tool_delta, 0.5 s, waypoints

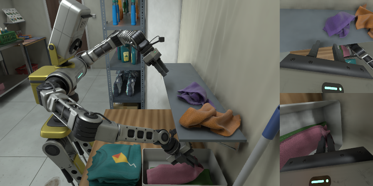R 229 634 584, 73 68 -2, 68 -73 -1, 8. L 120 318 863, 63 74 -22, -33 0 -94, 43. Base. Camera 1559, 0 45 89, 100 1 0

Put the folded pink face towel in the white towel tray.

R500507529501500500498 L499499500 B500500500
